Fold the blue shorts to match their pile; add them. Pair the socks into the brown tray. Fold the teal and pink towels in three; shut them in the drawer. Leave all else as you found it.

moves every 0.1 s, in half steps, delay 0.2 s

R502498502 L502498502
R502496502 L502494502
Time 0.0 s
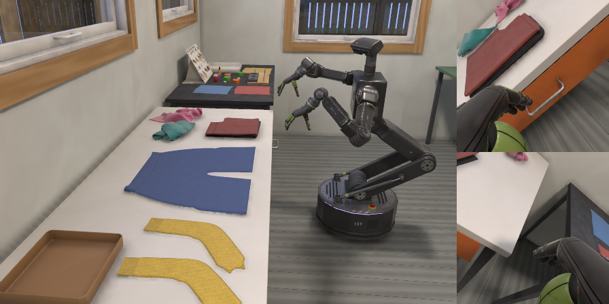C522 R595659877500600500402500522096t515488623i521606624m504606625r487607622l472604602e644634941 L594677772500600500598500479096t515512623i521394624m504394625r487393622l472396602e667678738

R502488502e500490498 L502488502e500490500
R502478502e500480498 L500478502e500482500
R502468502e500470498 L500468502e500472502
R502462502e500462498 L502460502e502464502
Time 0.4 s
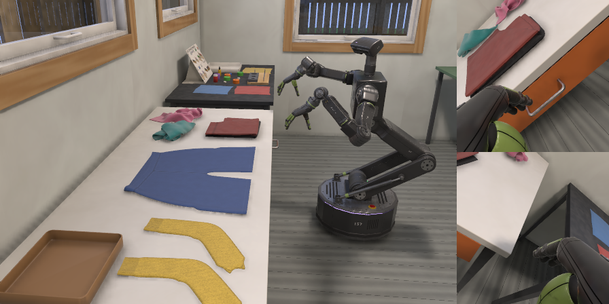C522 R595658877501600500402500522096t515488623i521606624m504606625r487607622l472604602e644633941 L594676772500600500598500479096t515512623i521394624m504394625r487393622l472396602e667677738

R502454502e500456498 L502454502e502458500
R502448502e499452496 L502448502e498452498
R502446502e499452496 L502446502e497452497
R502452500e499456496 L502450500e498456498
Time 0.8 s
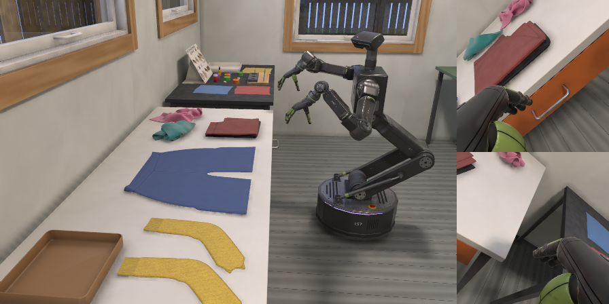C522 R595649877501600500402500522096t515488623i521606624m504606625r487607622l472604602e644625941 L594667772500600500598500479096t515512623i521394624m504394625r487393622l472396602e667669738

R502460502e500462498 L502460500e500464500
R502464502e500464500 L502464502e502466502
R502462502e500462500 L502460502e502462502
R502456502e500458498 L502454502e500458500
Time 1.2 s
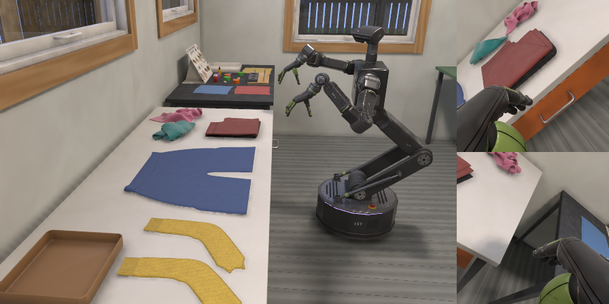C522 R595639877501600500402501522096t515488623i521606624m504606625r487607622l472604602e644615941 L594657772500600500598500479096t515512623i521394624m504394625r487393622l472396602e667659738

R502456502e500460498 L502456502e500460500
R502456502e500460498 L502456502e500460500
R502458502e500460498 L502458502e500460500
R502460502e500462498 L502460502e500464500
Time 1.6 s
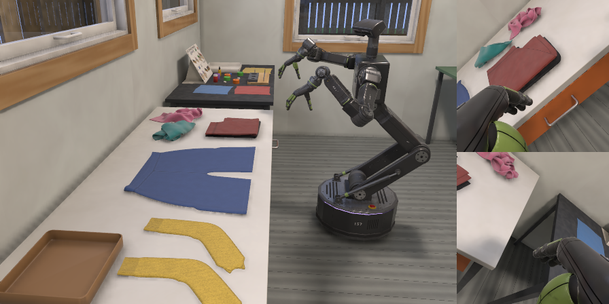C522 R595630877501600500402500522096t515488623i521606624m504606625r487607622l472604602e644606941 L594648772500600500598500479096t515512623i521394624m504394625r487393622l472396602e667650738

R502462502e500464498 L502460502e500464500
R502462502e500462498 L502460502e500464502
R502460502e500460498 L502458502e500462502
R502458502e500460498 L502456502e500460500
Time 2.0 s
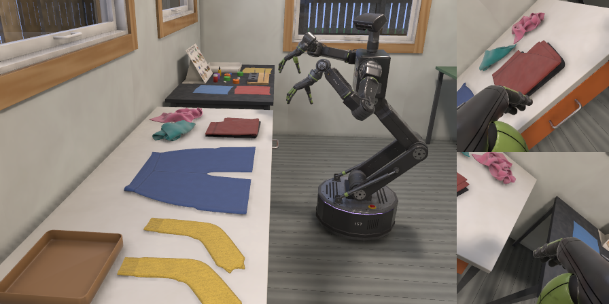C522 R595622877501600500402500522096t515488623i521606624m504606625r487607622l472604602e644598941 L594640772500600500598500479096t515512623i521394624m504394625r487393622l472396602e667642738

R502460502e500462498 L502460502e500462500
R502460502e500462498 L502460502e500464500
R502460502e500462498 L502460502e500462500
R502460502e500464498 L502460502e500462500
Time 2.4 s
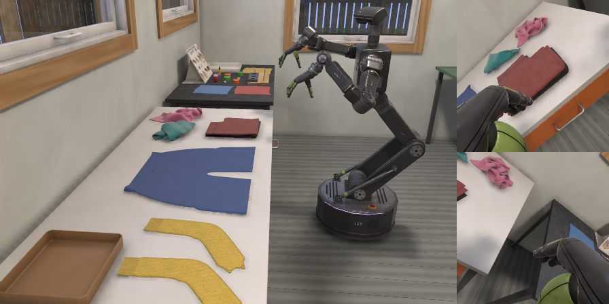C522 R595613877501600500402501522096t515488623i521606624m504606625r487607622l472604602e644589941 L594631772500600500598500479096t515512623i521394624m504394625r487393622l472396602e667633738

R504460501e500464498 L503460503e500464500
R505462503e500464498 L503462503e500464502
R503460503e500460500 L502460502e500462502
R502462502e500460498 L502460502e502462502
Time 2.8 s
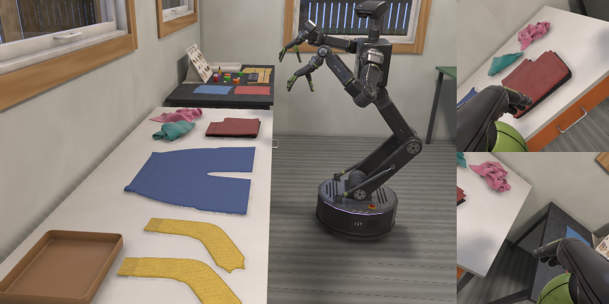C522 R595605876501600500402500522096t515488623i521606624m504606625r487607622l472604602e644581941 L594623772500600500598500479096t515512623i521394624m504394625r487393622l472396602e667625738

R502466502e498464498 L502466502e505466503
R502476502e498474500 L502476502e505476503
R502486502 L502486502
hold
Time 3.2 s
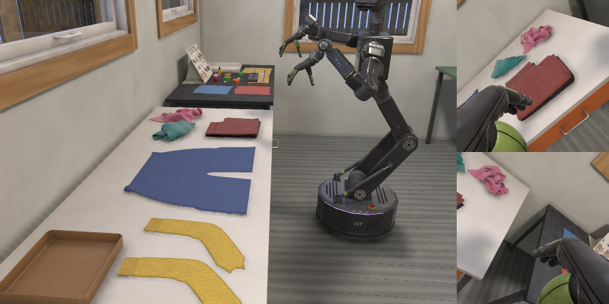C522 R595597877501600500402500522096t515488623i521606624m504606625r487607622l472604602e644573941 L594616772500600500598500479096t515512623i521394624m504394625r487393622l472396602e667617738

hold
hold
hold
hold
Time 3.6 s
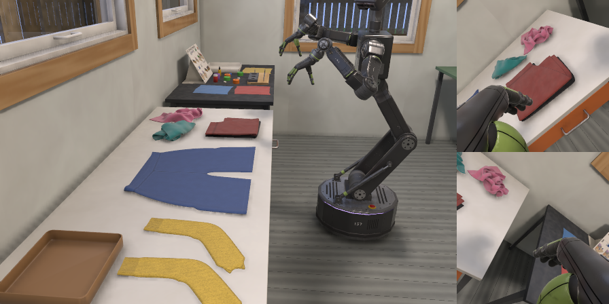C522 R595597876501600500402500522096t515488623i521606624m504606625r487607622l472604602e644571941 L594615772500600500598500479096t515512623i521394624m504394625r487393622l472396602e668616738

L500476492498486502500
L499456480499470504500
L501450475497466507500e498454482
L499452478497466507500e508442473
L499452478497466507500e507440476
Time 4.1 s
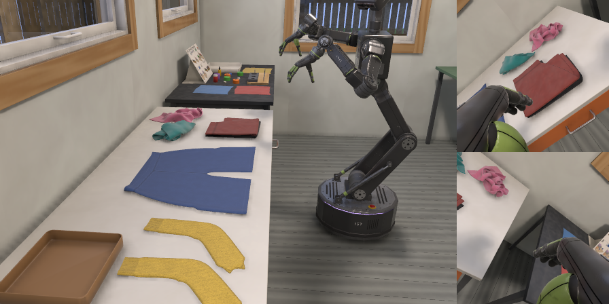C522 R594597877501600500402501522096t515488623i521606624m504606625r487607622l472604602e644571941 L594611770498600499599502490096t515512623i521394624m504394625r487393622l472396602e667613737

L499450478497466507500
L499452480499466504500
L498454480499466504500
L498456480497470507500e513422485
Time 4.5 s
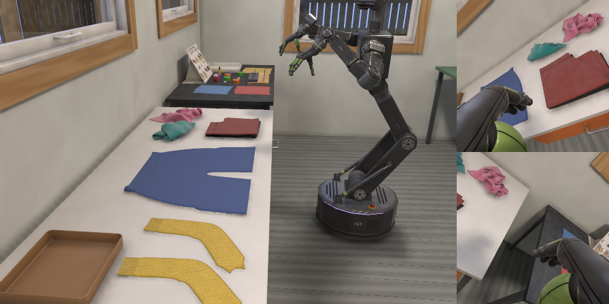C522 R595597876501600500402500522096t515488623i521606624m504606625r487607622l472604602e644571941 L593600764494600496599507515096t515512623i521394624m504394625r487393622l472396602e668600732

L502460475497472507500e541388480
L503458477499470504500e553352490
L500454482499468504500e538364506
L498450482499468506500e516398517
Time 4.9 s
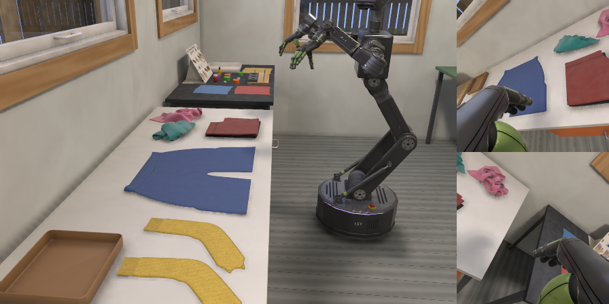C522 R594597877501600500402501522096t515488623i521606624m504606625r487607622l472604602e644571941 L592592759491599493592511538096t515512623i521394624m504394625r487393622l472396602e672581728

L498452480497466507500
L497452476497466507500
L497452476497466507500
R504498501 L500462484499474504500
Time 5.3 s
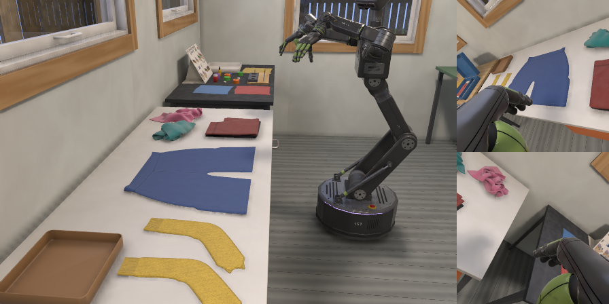C522 R595596877500600500402500522096t515488623i521606624m504606625r487607622l472604602e644571941 L591582754490599490579514560096t515512623i521394624m504394625r487393622l472396602e678556731

L503480495498488502500
hold
hold
hold
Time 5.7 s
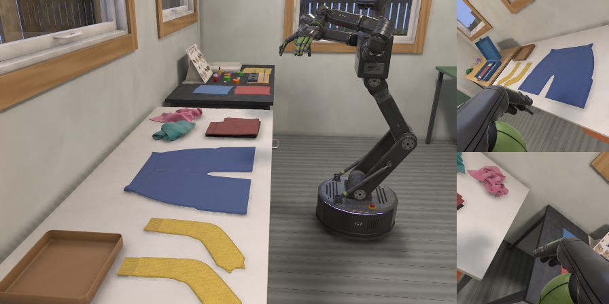C522 R595597877501600500402500522096t515488623i521606624m504606625r487607622l472604602e644571941 L590575751489599487566517573096t515512623i521394624m504394625r487393622l472396602e677547735

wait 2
L507494503
L507494505
L505496503
hold
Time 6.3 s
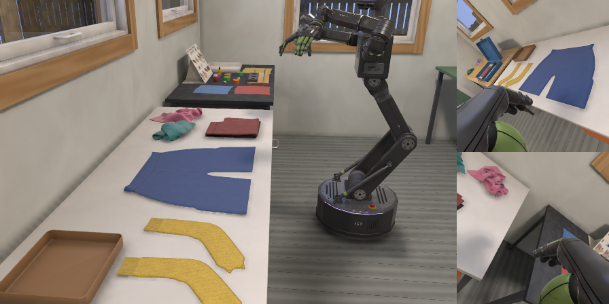C522 R595597877501600500402500522096t515488623i521606624m504606625r487607622l472604602e644571941 L591575751488598487566518573096t515512623i521394624m504394625r487393622l472396602e677547735

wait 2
R502498502498500500500
R504500499496500499500
R506504499491502496500
R505508497484504491500e501506504
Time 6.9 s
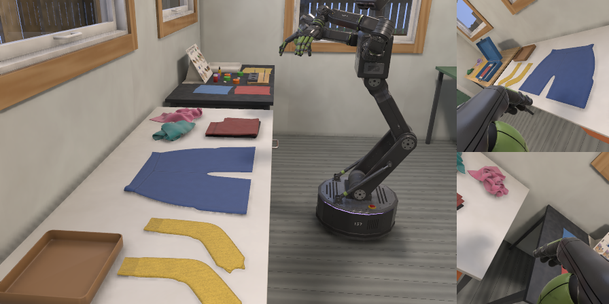C522 R595597876500600500402501522096t515488623i521606624m504606625r487607622l472604602e644571941 L591575751488598487566518573096t515512623i521394624m504394625r487393622l472396602e677547735

R505512493479506488500e505504511
R506514490473506488500e505508513
R509514488468508485500e506516517
R509512486461512480500e506520517
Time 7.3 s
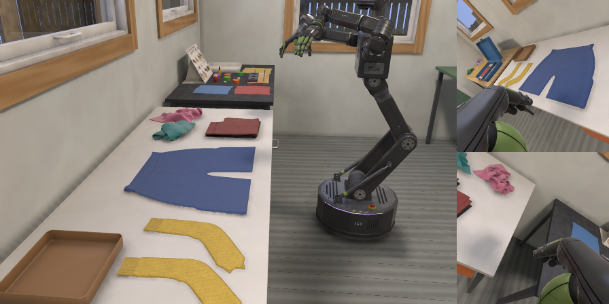C522 R595599875506599489403509524096t515488623i521606624m504606625r487607622l472604602e645572943 L591575751488598487566518573096t515512623i521394624m504394625r487393622l472396602e677547735

R509510484455516475500e509516521
R510506481451518472500e512522526
R508496482444522470500e515522529
R507488484439526467500e517524531 Le498498500
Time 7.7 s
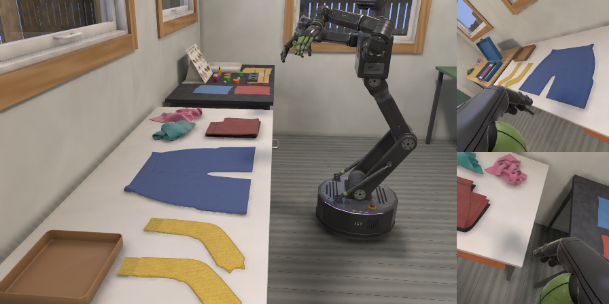C522 R597602870519590461409531527096t515488623i521606624m504606625r487607622l472604602e647576947 L591575751488598487566518573096t515512623i521394624m504394625r487393622l472396602e677547735

R501476487436532463500e517526531
R495466495431536458500e519528530
R484454504426540453500e524530534
R474444514423542450500e524526532
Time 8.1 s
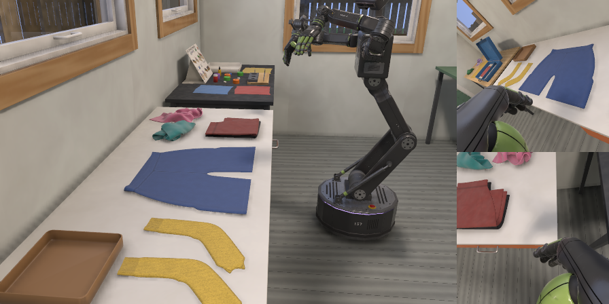C522 R598599864526557422426564522096t515488623i521606624m504606625r487607622l472604602e650581954 L591575751488598487566518573096t515512623i521394624m504394625r487393622l472396602e677547735

R466438524422542446500e526524531
R463432529423540448500e522522526
R464424523423534450500e519512520
R469426509428528453500e510510510
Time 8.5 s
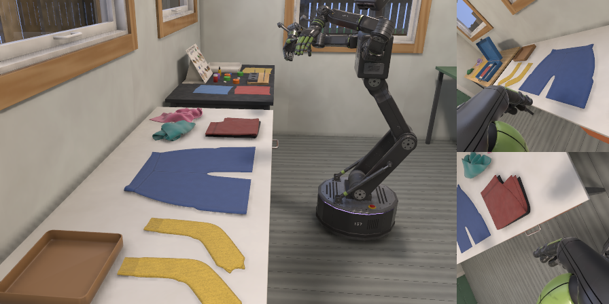C522 R592585865507498400461592495096t515488623i521606624m504606625r487607622l472604602e656587961 L591575751488598487566518573096t515512623i521394624m504394625r487393622l472396602e677547735

R474428494433522456500e502502502
R477436481435518459500e492494492
R476448477441518458500e487488487
R472468478448520452500e487484487
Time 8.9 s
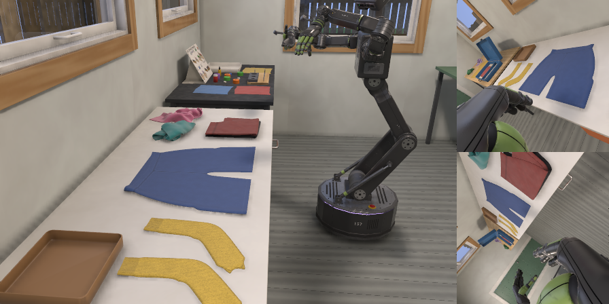C522 R583567868475449418489586450096t515488623i521606624m504606625r487607622l472604602e658588964 L591575751488598487566518573096t515512623i521394624m504394625r487393622l472396602e677547735

R466488485454522449500e486484485
R461510490458526444500e483484481
R460534497465528438500
R463562500472530432500
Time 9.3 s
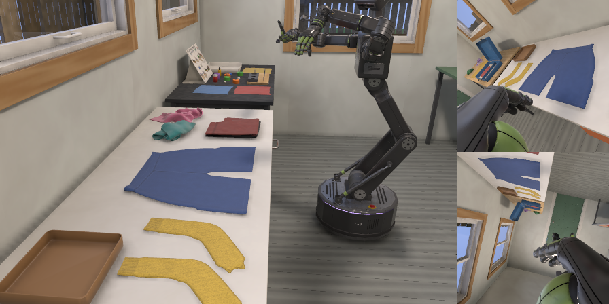C522 R574560864442437448506561421096t515488623i521606624m504606625r487607622l472604602e656585961 L591575751488598487566518573096t515512623i521394624m504394625r487393622l472396602e677547735

R469574509479532433500e489480486
R473586527483536432500e492486492
R477584552482542430500e497488497 Le498498500
R478572583476548430500e505492505 Le498500502
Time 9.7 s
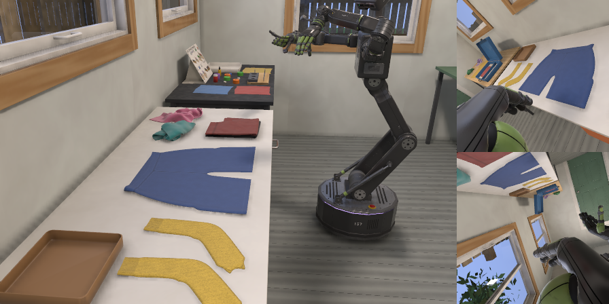C522 R564573866409466477509538408096t515488623i521606624m504606625r487607622l472604602e653582958 L591575751488598487566518573096t515512623i521394624m504394625r487393622l472396602e677547735

R483556615470554431500e512500518
R492542637464556432500e518506527
R507534646458556434500e526512531
R524528640457554438500e525512529
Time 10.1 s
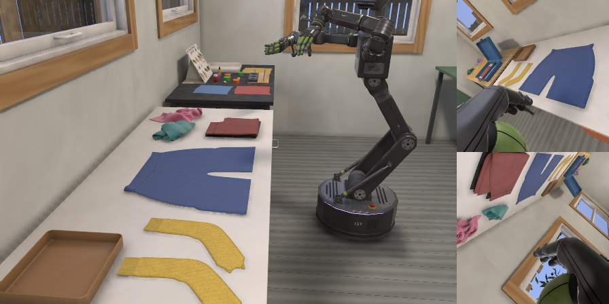C522 R558591884402517513490521403096t515488623i521606624m504606625r487607622l472604602e654581960 L591575751488598487566518573096t515512623i521394624m504394625r487393622l472396602e677546735

R540522622458548442500e527512529
R554520603458540444500e527510527
R561514587459534448500e529510526
R565506571463528453500e526510523
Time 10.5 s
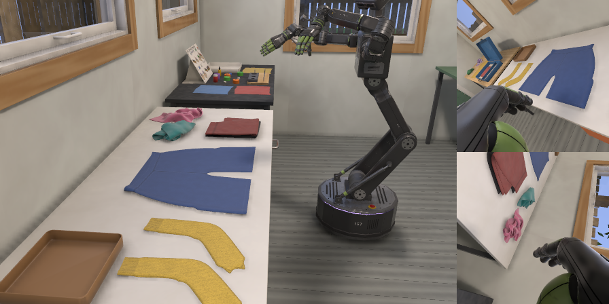C522 R563600915433566534458503409096t515488623i521606624m504606625r487607622l472604602e661583967 L591574751488598487566518573096t515512623i521394624m504394625r487393622l472396602e677547735

R566502557467522456500e523508519
R564496545471516462500e520506516
R558490538474512467500e518500514
R552488531477510472500e517502512
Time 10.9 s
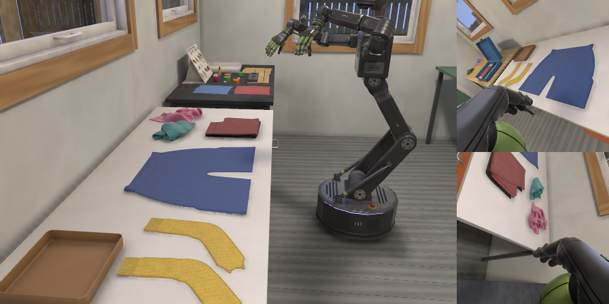C522 R578604930470593522439499421096t515488623i521606624m504606625r487607622l472604602e667586973 L591575751488598487566518573096t515512623i521394624m504394625r487393622l472396602e677547735

R547488524481506478500e512504509
R539488520486504483500e510500508
R530490516489502486500e507504505
R521490510491502490500e505498503
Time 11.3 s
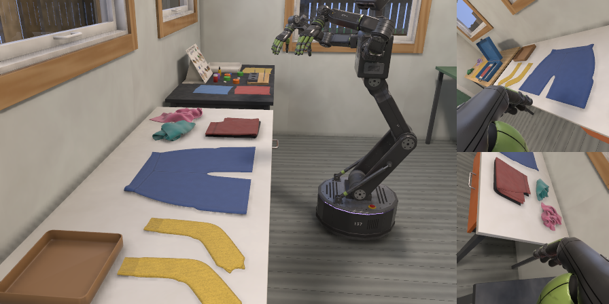C522 R590602936492599506434499425096t515488623i521606624m504606625r487607622l472604602e672586976 L591574751488598487566518573096t515512623i521394624m504394625r487393622l472396602e677547735

R513494505e502498502
R507498503500500498500
hold
hold
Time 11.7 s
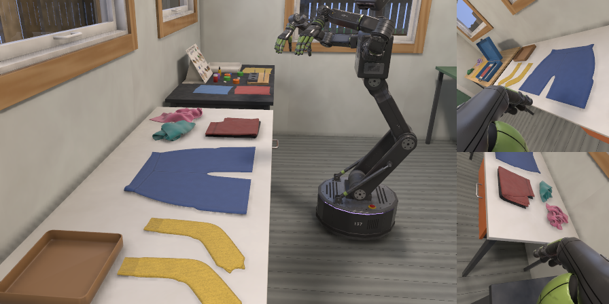C522 R595600939500600500432500426096t515488623i521606624m504606625r487607622l472604602e673587977 L591574751488598487566518573096t515512623i521394624m504394625r487393622l472396602e677547735

hold
hold
R504496501
hold
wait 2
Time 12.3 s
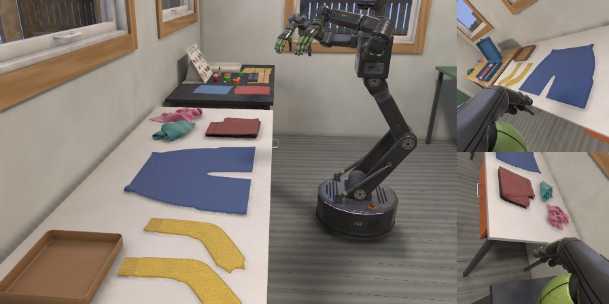C522 R595600938500600500433500426096t515488623i521606624m504606625r487607622l472604602e673587977 L591575751488598487566518573096t515512623i521394624m504394625r487393622l472396602e677547735

L505504511500516500500t500489501i500511501m500512500r500512500l500509504
L506510519500530498500
R504498501 L509512521500536498500t500487501i500513500m500512500r500511500l500506503
L509512521500536498500t500488500i500511500m500512500r500512500l501508503
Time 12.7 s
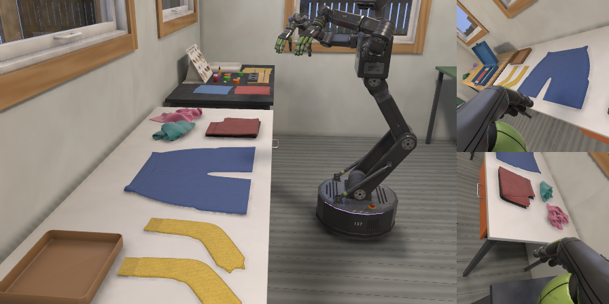C522 R595600939500600500433500426096t515488623i521606624m504606625r487607622l472604602e673587977 L591575752488598488572517567089t515506624i521402626m504401625r488401622l472401605e678548734

L507512521500534498500t500488500i500512500m500512500r500512500l501513503
L507512523497534497500t500499500i500501500m500500499r500507500l500508502
L507512523497536497500t500490500i500505500m500502500r500505500l500506501
L507512523500536498500t500497500m500505500
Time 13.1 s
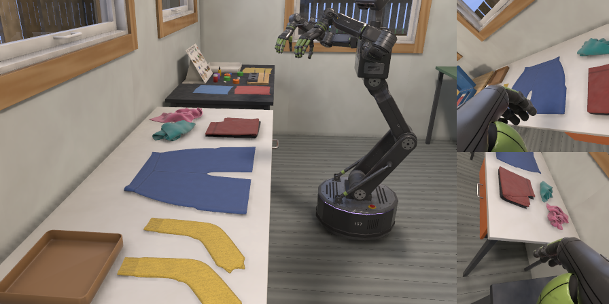C522 R596600939500600500433500426096t515488623i521606624m504606625r487607622l472604602e673587978 L592579757487599490587516546060t515491625i521416625m504416625r488415622l473414609e679559730

L507510521500536498500m500505501l500502500
L507512521497536497500t500498500i500502500m500501500e462588503
L507512523497536497500t501483498i500508499m500503499e453592511
L507512523500534498500t500500499i500501500m500501500e462576515
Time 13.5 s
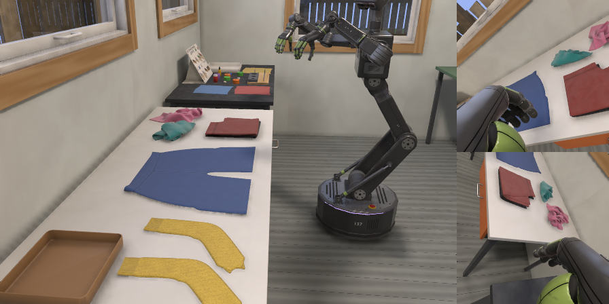C522 R596600939500600500433500426096t515488623i521606624m504606625r487607622l472604602e673587977 L593581761486599492597515520054t515488625i521420625m504418626r488419622l472417609e676574728

L509510521500534498500t500504500i500498500m500501500
L511512520497534497500
L509512523497536497500i500498500
L507512523500536498500
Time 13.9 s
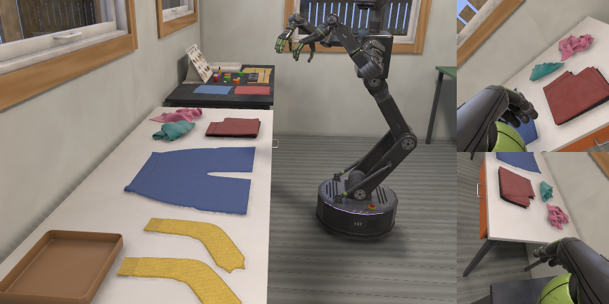C522 R595600939500600500433500426096t515488623i521606624m504606625r487607622l472604602e673587977 L594584766486599495599513494049t515485624i521421625m504419625r488419622l472417609e667591730

L507510521500534498500
L507512521499534496500
L507510521499536496500
L507510521500536498500
